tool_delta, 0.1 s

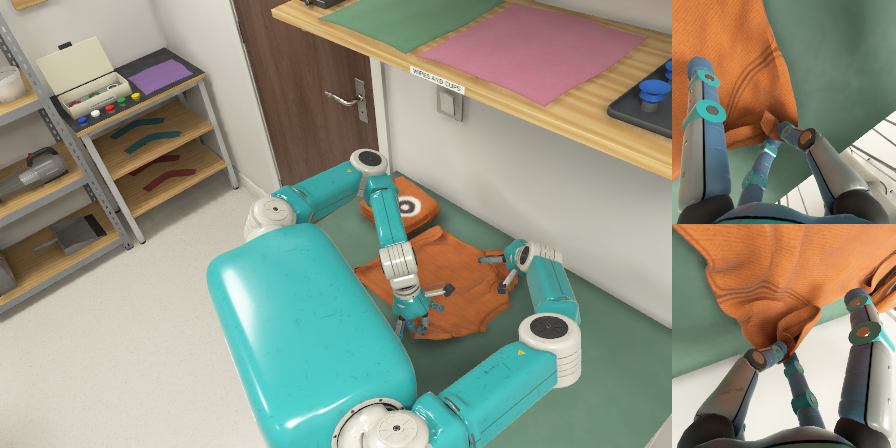R 298 1026 916, -6 69 72, -5 -72 69, 0, tips 0 -5 125, 75 0 122, 0 6 128, -75 0 122. L 48 1046 728, 15 97 -17, 69 -22 -68, 0, tips 0 1 124, 83 0 119, 0 -11 127, -75 0 122. Base. Camera 1895, -10 68 73, 99 14 0

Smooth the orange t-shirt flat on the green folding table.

R487495500500494505501t500525482i501500500m500461472r499500500 L495506504499500501500t500477483i502500498m500536471r500500500
